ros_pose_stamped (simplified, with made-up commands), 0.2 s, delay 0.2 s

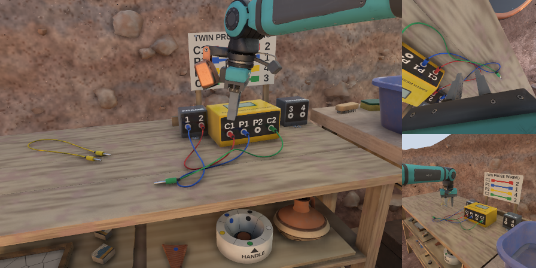R 410 301 158, 3 15 -99, -98 17 -1, 29. Camera -267 306 355, 93 11 -35, 10 -99 -5
pose: {position: {x: 0.4098, y: 0.3006, z: 0.1577}, orientation: {x: -0.641, y: 0.764, z: 0.047, w: 0.062}}
gripper: {position: 0.0286}

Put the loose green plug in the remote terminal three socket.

pose: {position: {x: 0.3498, y: 0.4039, z: 0.1426}, orientation: {x: -0.743, y: 0.665, z: 0.054, w: 0.051}}
gripper: {position: 0.0316}
